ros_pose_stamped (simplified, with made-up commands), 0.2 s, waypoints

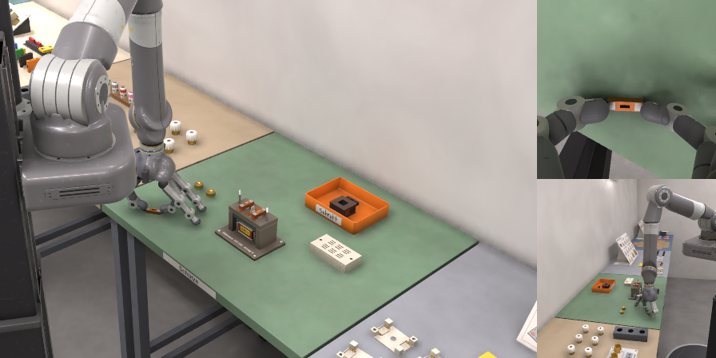R 240 367 9, 0 0 -100, 91 -42 0, 32, tips 0 -30 157, 30 119 162, 0 25 159, -30 119 162. Base. Camera 62 -1297 1123, 24 82 -52, 97 -25 4
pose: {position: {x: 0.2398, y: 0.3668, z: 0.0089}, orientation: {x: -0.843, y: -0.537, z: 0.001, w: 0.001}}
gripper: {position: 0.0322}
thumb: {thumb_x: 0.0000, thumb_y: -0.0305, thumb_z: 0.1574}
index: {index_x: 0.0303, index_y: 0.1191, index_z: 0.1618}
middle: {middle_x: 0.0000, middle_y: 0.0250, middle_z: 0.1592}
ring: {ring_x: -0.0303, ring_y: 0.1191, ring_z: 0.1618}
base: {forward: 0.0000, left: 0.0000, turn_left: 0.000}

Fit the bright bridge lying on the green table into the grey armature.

pose: {position: {x: 0.2395, y: 0.3666, z: 0.0211}, orientation: {x: -0.843, y: -0.537, z: 0.001, w: 0.001}}
gripper: {position: 0.0173}
thumb: {thumb_x: 0.0000, thumb_y: -0.0269, thumb_z: 0.1565}
index: {index_x: 0.0303, index_y: 0.1121, index_z: 0.1667}
middle: {middle_x: 0.0000, middle_y: 0.0195, middle_z: 0.1582}
ring: {ring_x: -0.0303, ring_y: 0.1130, ring_z: 0.1670}
